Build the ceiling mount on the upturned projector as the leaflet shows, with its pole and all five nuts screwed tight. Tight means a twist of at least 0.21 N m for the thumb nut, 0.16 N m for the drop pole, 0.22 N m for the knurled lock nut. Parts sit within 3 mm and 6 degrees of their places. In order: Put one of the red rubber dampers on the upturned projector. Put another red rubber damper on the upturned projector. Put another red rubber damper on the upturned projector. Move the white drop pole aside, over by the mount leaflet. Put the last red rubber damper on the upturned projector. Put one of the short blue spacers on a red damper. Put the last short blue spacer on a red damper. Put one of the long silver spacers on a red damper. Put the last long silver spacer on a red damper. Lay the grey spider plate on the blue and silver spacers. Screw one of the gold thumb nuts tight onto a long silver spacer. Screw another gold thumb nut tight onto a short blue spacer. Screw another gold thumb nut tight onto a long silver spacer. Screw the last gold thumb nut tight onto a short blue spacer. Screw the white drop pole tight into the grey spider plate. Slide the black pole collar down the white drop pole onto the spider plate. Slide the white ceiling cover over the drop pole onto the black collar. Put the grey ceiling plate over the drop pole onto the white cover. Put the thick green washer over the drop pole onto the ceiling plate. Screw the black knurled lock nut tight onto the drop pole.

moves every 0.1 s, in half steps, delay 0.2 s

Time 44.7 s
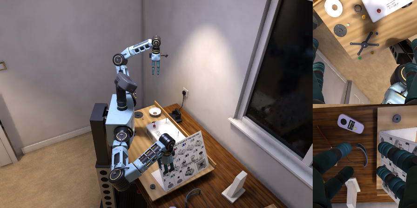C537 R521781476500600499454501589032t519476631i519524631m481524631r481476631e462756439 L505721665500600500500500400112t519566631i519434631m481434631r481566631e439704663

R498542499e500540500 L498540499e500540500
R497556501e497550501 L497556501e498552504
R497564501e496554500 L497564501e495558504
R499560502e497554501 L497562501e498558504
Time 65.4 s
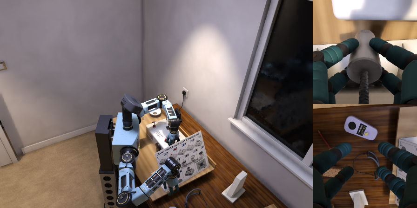C537 R530812463500600499454501589032t519476631i519524631m481524631r481476631e470788426 L538839578501600500586499550012t520513629i519485630m481486630r481513630e520791654

L396594448
L431604467
L459594482
L481562494
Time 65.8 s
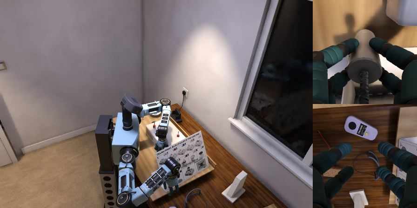C537 R530812463500600499454501589032t519476631i519524631m481524631r481476631e470788426 L519849568501600501586499550011t520513629i519485630m481487630r481513630e526794645

hold
L495510502
hold
hold
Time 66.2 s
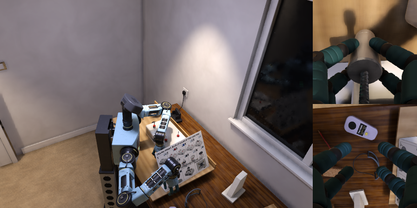C537 R530812463500600499454501589032t519476631i519524631m481524631r481476631e470788426 L516859566500600500586500550011t520513629i519485630m481487630r481513630e526801642

hold
hold
hold
L499500502
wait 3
L496500503
L496502503
L496506503
L497510501
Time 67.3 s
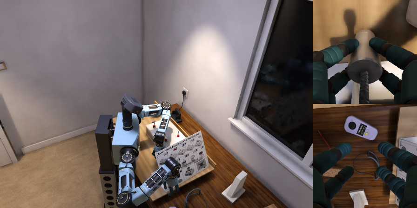C537 R530812463500600499454501589032t519476631i519524631m481524631r481476631e470788426 L516860566500600500586500550011t520513629i519485630m481487630r481513630e526801642

L499510502
hold
L499498502
hold
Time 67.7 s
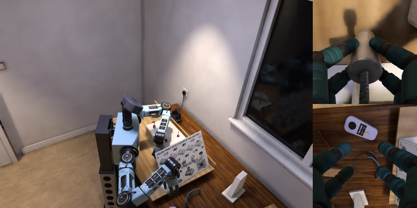C537 R530812463500600499454501589032t519476631i519524631m481524631r481476631e470788426 L515861566500600500586500550011t520513629i519485630m481487630r481513630e526802642

hold
hold
hold
hold
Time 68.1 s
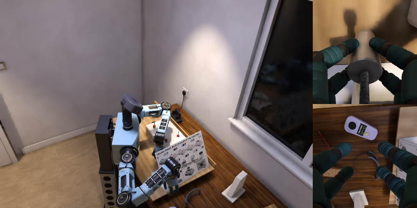C537 R530812463500600499454501589032t519476631i519524631m481524631r481476631e470788426 L516861566500600500586500550011t520513629i519485630m481487630r481513630e526802642

Lt499481490i500531482m500531481
L497496501501498498500t499488495i500522489m500521489r500479489
L497496501501500498500t498503500i500503498m500502498r500498498
L497492501t498514502i500489501m500487501r500513501
L499470502t498515502i500486501m500485501r500515501
L499440502t499514501i500485501m500484501r500515501
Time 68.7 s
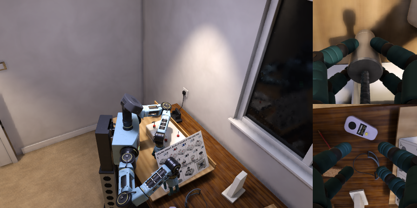C537 R530812463500600499454501589032t519476631i519524631m481524631r481476631e470788426 L515861566500600500586500550015t520515629i519484630m481486630r481515630e526802642

L499400502500502500500t499506501i500493501m500492501r500508501
L508374507500504500500t500501500i500498500m500498500r500502500
L544386524498510499500t500498500i500501500r500499500
L586420543498518499500
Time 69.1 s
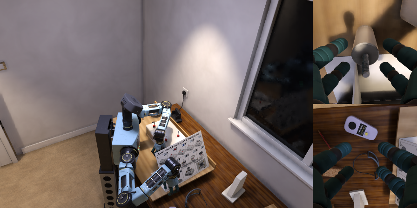C537 R530812463500600499454501589032t519476631i519524631m481524631r481476631e470788426 L516850566501600500587499550043t518530631i519471631m481471631r481530631e527798642

L622470560496524500500
L642508570496528498500
L650532575496530498500
L652544576497532496500
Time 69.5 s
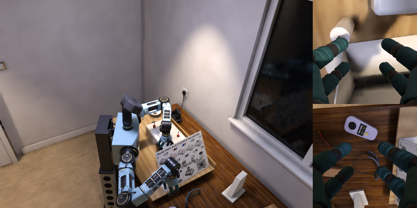C537 R530812463500600500454501589032t519476631i519524631m481524631r481476631e470788426 L529838572501600498591500541040t519528631i519472631m481471631r481529631e524792648

L652548576497532496500
L652548576496532495500
L648552576496530495500
L639554571496526495500
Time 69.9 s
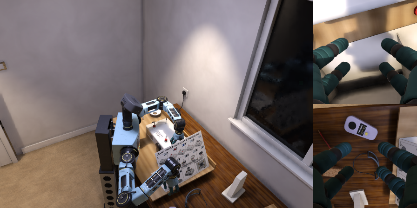C537 R530812463500600499454501589032t519476631i519524631m481524631r481476631e470788426 L554845583500600496597501524040t519528631i519472631m481471631r481529631e520795654

L605562555498518495500
L565564535500512496500
L531550519
hold
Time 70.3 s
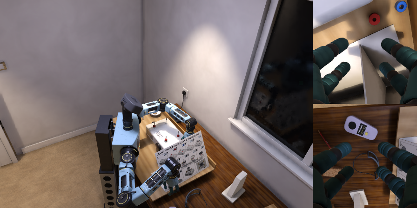C537 R530812463500600499454501589032t519476631i519524631m481524631r481476631e470788426 L575854593499600493599501511040t519528631i519472631m481471631r481528631e521798652

hold
L498504504
hold
hold
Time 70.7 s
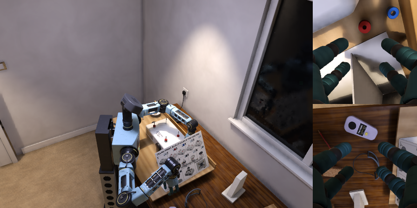C537 R530812463500600499454501589032t519476631i519524631m481524631r481476631e470788426 L578859595501600493600500509040t519528631i519472631m481471631r481528631e521800651

Lt500498500i500504500m500504500r500496500
Lt500490497i500515496m500515496r500485496
Lt500496499i500505499m500505499r500495499
Lt500489497i500516495m500516495r500484495
L497506501t500502502i500495502m500496502r500504502
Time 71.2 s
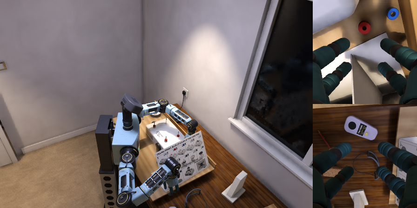C537 R530812463500600499454501589032t519476631i519524631m481524631r481476631e470788426 L578859595501600494600500509032t519525630i519476630m481476630r481524631e521801651

L497520501i500494502e501500498
L497534501
L498540504498500499500
L498544504t500501500
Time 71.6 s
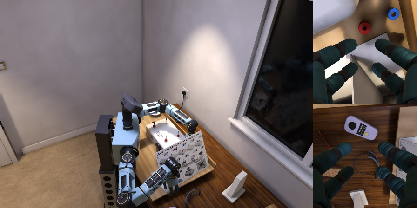C537 R530812463500600499454501589032t519476631i519524631m481524631r481476631e470788426 L578860595501600494600500509025t519522631i519480630m481480630r481520630e521801651

L498546504r500501500
L499544502
L497544501
L497534501
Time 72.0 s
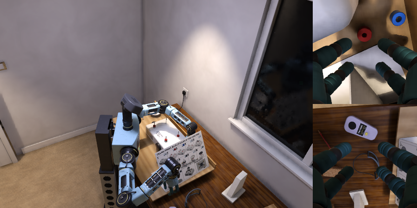C537 R530812463500600499454501589032t519476631i519524631m481524631r481476631e470788426 L578867595501600493600500509031t519524631i519476631m481477631r481523631e521803651

L497522501
hold
hold
hold
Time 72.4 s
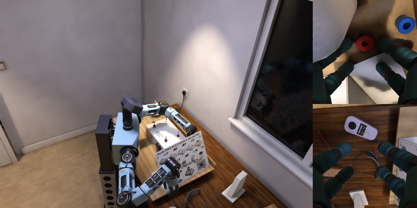C537 R530812463500600499454501589032t519476631i519524631m481524631r481476631e470788426 L578873595501600493600499509031t519524631i519476631m481477631r481523631e521805650

L499504502
Lt500494500i500505501m500506500r500495500
Lt500488500i500511500m500511500r500488500
hold
Lt500495498i500510497m500508497r500492497
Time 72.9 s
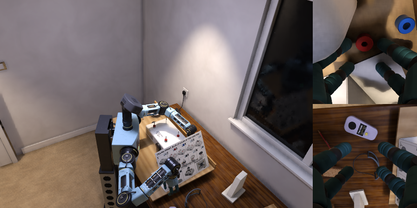C537 R530812463500600499454501589032t519476631i519524631m481524631r481476631e470788426 L578873595501600493600499509028t519521631i519477631m481479631r481522631e521805650

Lt500487494i500522491m500520491r500481491
Lt500480489i500533483m500529483r500473484
Lt500480490i500532483r500476486
Li500531484m500519488r500481489
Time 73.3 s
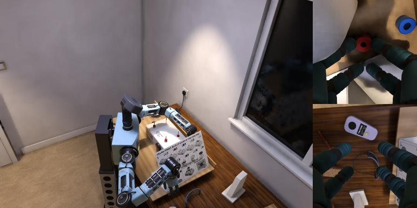C537 R530812463500600499454501589032t519476631i519524631m481524631r481476631e470788426 L578873595501600493600500509015t519514630i519482630m481494627r481506627e521805650

Li500532483m500519488
L499488502r500481488
L499462502
L497424501
L496386503
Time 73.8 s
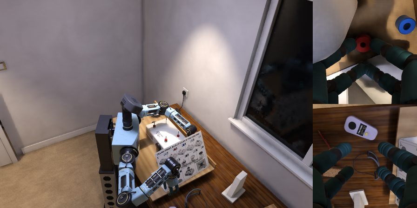C537 R530812463500600499454501589032t519476631i519524631m481524631r481476631e470788426 L578873595501600493600500509014t519513630i519482630m481495627r481506627e521805650

L487360511
L476348528
L458356552
L438374576
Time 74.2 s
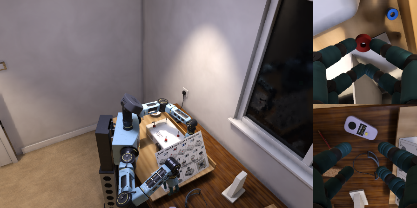C537 R530812463500600499454501589032t519476631i519524631m481524631r481476631e470788426 L577855596502600493600499509014t519513630i519482630m481495627r481506627e521800652

L419398597
L408424614
L401448623
L396466628
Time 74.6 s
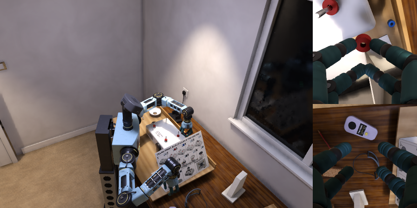C537 R530812463500600500454500589032t519476631i519524631m481524631r481476631e470788426 L568835608503600493600498509014t519513630i519482630m481495627r481506627e513792662

L392478630
L391486632
L392490630
L394494627
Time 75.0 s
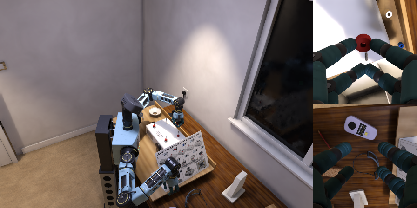C537 R530812463500600500454500589032t519476631i519524631m481524631r481476631e470788426 L551830628503600492600498509014t519513630i519482630m481495627r481506627e493790676

L410508606
L435528576
L462536545
L481528522
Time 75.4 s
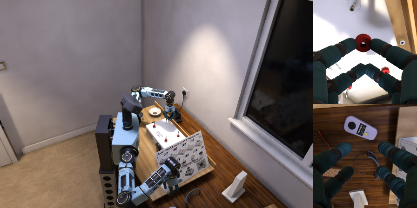C537 R529812463500600499454501589032t519476631i519524631m481524631r481476631e470788426 L536829647502600492600498509014t519513630i519482630m481495627r481506627e468789681

hold
hold
hold
hold
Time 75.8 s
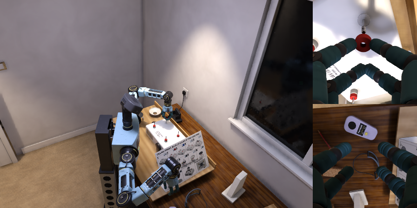C537 R530812463500600499454501589032t519476631i519524631m481524631r481476631e470788426 L533834651501600493600499509014t519513630i519482630m481495627r481506627e461789681

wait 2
L499498497
hold
Lt500482492i500533482
hold
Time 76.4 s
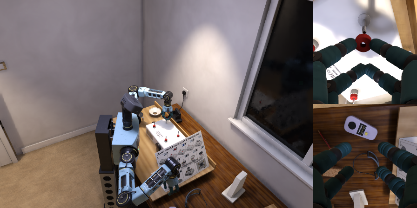C537 R530812463500600499454501589032t519476631i519524631m481524631r481476631e470788426 L533834651501600493600499509014t519513630i519482630m481495627r481506627e461789681

hold
L498502508
L499504515i500531483r500481489
L498506517
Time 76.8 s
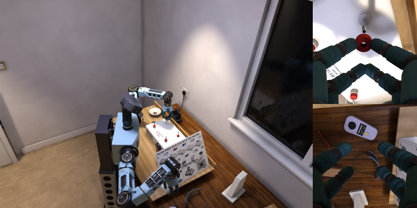C537 R530812463500600499454501589032t519476631i519524631m481524631r481476631e470788426 L533834651501600493600499509014t519514630i519483630m481495627r481506627e461789681

L499506511
L497508505
L499512502502500501500t500482492i500531484m500518489r500482489
L497518501
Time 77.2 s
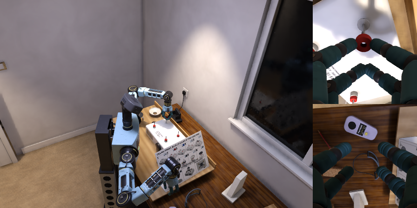C537 R530812463500600499454501589032t519476631i519524631m481524631r481476631e470788426 L533835653501600493600499509014t519513630i519483630m481495627r481506627e460789681

L498524499
L497540501500500500500
L497552501
L497560501
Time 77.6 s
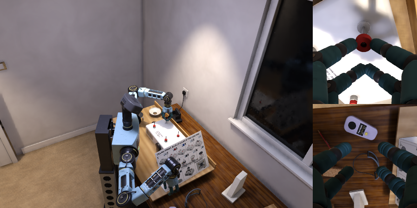C537 R530812463500600499454501589032t519476631i519524631m481524631r481476631e470788426 L533838653501600493600500509014t519514630i519483630m481495627r481506627e460789681

L498558499e502508501
L498544499
L498528499
L498514499
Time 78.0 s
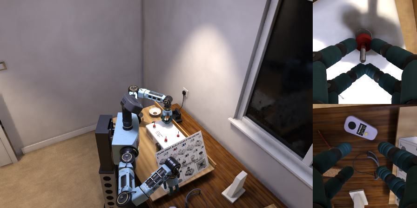C537 R530812463500600499454501589032t519476631i519524631m481524631r481476631e470788426 L533847653500600493600500509014t519514630i519483630m481495627r481506627e460789681

hold
hold
hold
L497500501t500491497i500516494m500509496r500491496
L497498501500498500500t500501500i500501500m500499500r500499500
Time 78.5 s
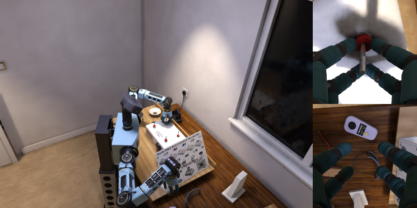C537 R530812463500600499454501589032t519476631i519524631m481524631r481476631e470788426 L533850653501600493600500509014t519514630i519483630m481495627r481506627e460790681

Lt500502500i500498500m500498500r500502500
L498494499t500504500i500496500m500496500r500504500
L501474498500496500500t500507500i500492500m500490501r500510501
L509450491500488500500t500508500i500492500m500487502r500512502
L542442466500464500500t500505501i500497501m500488503r500512503
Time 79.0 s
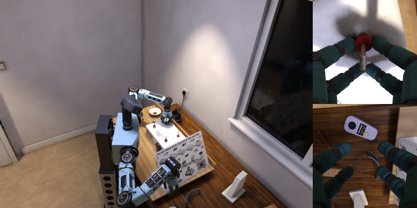C537 R530812463500600499454501589032t519476631i519524631m481524631r481476631e471788426 L533849653501600493600500510022t519518630i519480631m481492628r481509627e460790681

L578448440502438501500i500501500m500491502
L610462416502412501500i500502500r500505501e644510487
Re496494500 L626472403504396502500m500497501r500503501e659506471
L631480398504384502500e665502456
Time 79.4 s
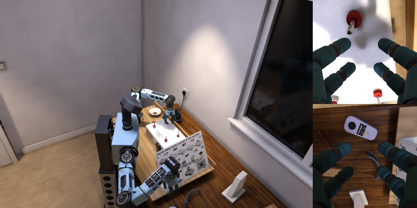C537 R529812463500600499454501589032t519476631i519524631m481524631r481476631e470788426 L540841648502600494595500531032t519524631i519475631m481479630r481521630e467790682

L629484397504378502500e662500438
L629490397504374502500m500499500
L629498397502372501500
L630518400502374501500
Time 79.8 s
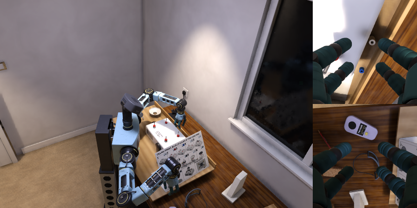C537 R530812463500600499454501589032t519476631i519524631m481524631r481476631e470787426 L562838632502600498557501582032t519524631i519476631m481476631r481523631e493791676

L623540403502378501500
L606574419500388500500
L583600436500402500500
L551606462501426498500
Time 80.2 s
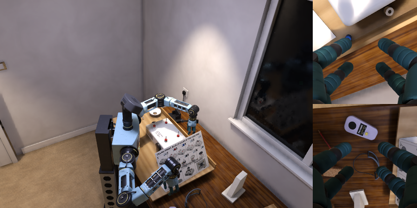C537 R530812463500600499454501589032t519476631i519524631m481524631r481476631e470788426 L583841616499600500491500600032t519524631i519476631m481476631r481524631e516792659

L526594482499450497500
L507562495
L499534502499488497500
hold
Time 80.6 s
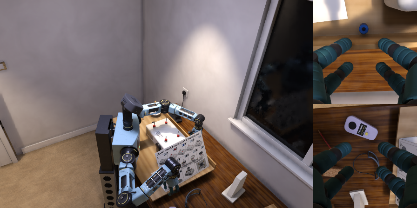C537 R530812463500600499454501589032t519476631i519524631m481524631r481476631e470788426 L592857609498600500452499588032t519524631i519476631m481476631r481524631e525798646

hold
hold
L499500502
hold
hold
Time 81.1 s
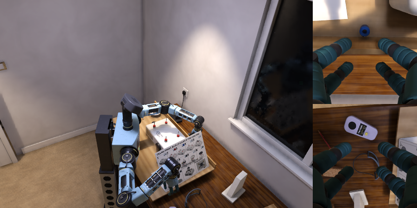C537 R530812463500600499454501589032t519476631i519524631m481524631r481476631e470788426 L592860609499600500450500586032t519524631i519476631m481476631r481524631e524800646

L499512502501500498500t500497499i500503499m500503499r500497499
L501524503t500493498i500509498m500508498r500491498
L501536503t500498500i500503500m500503500r500497500
L501540503t500496499i500506499m500506499r500494499
L499542502t500503501i500497501m500497501r500504501
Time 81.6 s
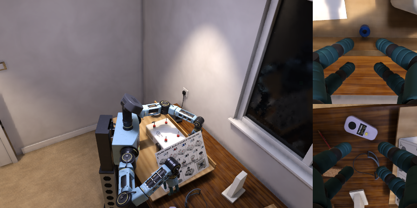C537 R530812463500600499454501589032t519476631i519524631m481524631r481476631e470788426 L592862609500600500450500586023t519520630i519480630m481480630r481519630e524800646

L499542502m500497501
L497540501
L497538501
L497526501
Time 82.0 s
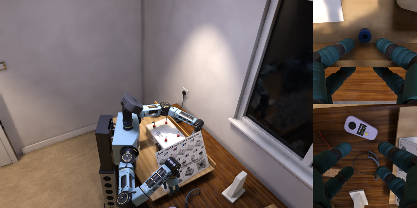C537 R530812463500600499454501589032t519476631i519524631m481524631r481476631e470788426 L592869609500600500450500586026t519522631i519479631m481479631r481521631e525803644

hold
hold
hold
hold
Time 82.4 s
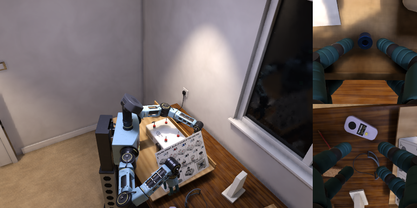C537 R530812463500600499454501589032t519476631i519524631m481524631r481476631e470788426 L592873609500600500450500586027t519522631i519479631m481478631r481522631e525805644

hold
hold
L496500503
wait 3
Lt500494500i500505500m500506500r500495500
Lt500497499i500503499m500503499r500497499
Lt500490496i500515495m500515495r500485495
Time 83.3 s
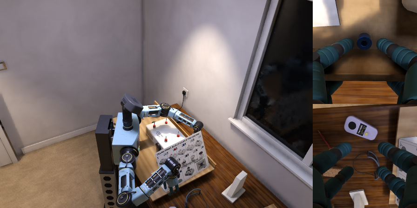C537 R530812463500600499454501589032t519476631i519524631m481524631r481476631e470788426 L592873609500600500450500586027t519522631i519479631m481478631r481522631e524805644

Lt500483493i500526488m500526488r500473488
Lt500478490i500532482m500532482r500468482
Lt500486494i500521489m500520490r500480490
Lt500487494i500518490m500521488r500480488
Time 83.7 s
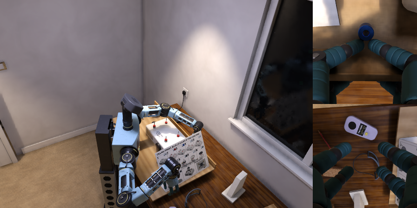C537 R530812463500600499454501589032t519476631i519524631m481524631r481476631e470788426 L592873609500600500450500586000t519508627i519496625m481494626r481506626e524805644

Lt500505504i500491506m500494505r500506505
Lt500503503i500497503m500500502r500501502
Lt500493497i500511495m500513494r500487494
Lt500500501i500499501m500501500r500499500
Lt500495498i500508497m500509496r500491496
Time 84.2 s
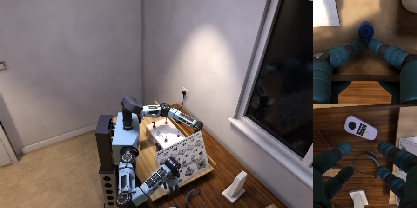C537 R530812463500600499454501589032t519476631i519524631m481524631r481476631e470788426 L592873609500600500450500586000t519510629i519494628m481493629r481508629e524805644

Lt500502501i500497502m500499501r500501501
Lt500503502i500493504m500494503r500505503
Li500493503
hold
Lm500498500
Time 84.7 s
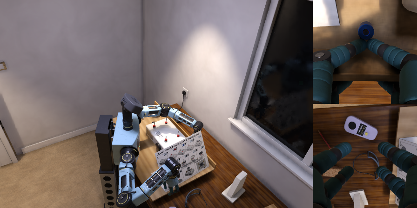C537 R530812463500600499454501589032t519476631i519524631m481524631r481476631e470788426 L592873609500600500450500586000t519510630i519494629m481493630r481508629e524805644

hold
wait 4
Lt500512500i500489500m500490500r500511500
Lt500514500
Lt500513499
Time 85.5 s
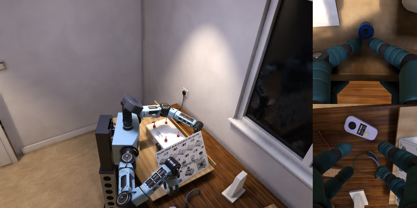C537 R530812463500600499454501589032t519476631i519524631m481524631r481476631e470788426 L592873609500600500450500586006t519512631i519489631m481488631r481511631e524805644

Lt500505500m500496500
Lt500499500
Lt500497500
L497484501t500497500
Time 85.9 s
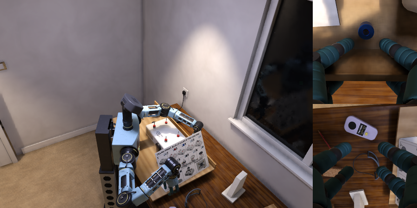C537 R530812463500600499454501589032t519476631i519524631m481524631r481476631e470788426 L592873609500600500450500586031t519526631i519478631m481479631r481522631e524805644

L497458501
L496434500
L496420500
L496432500
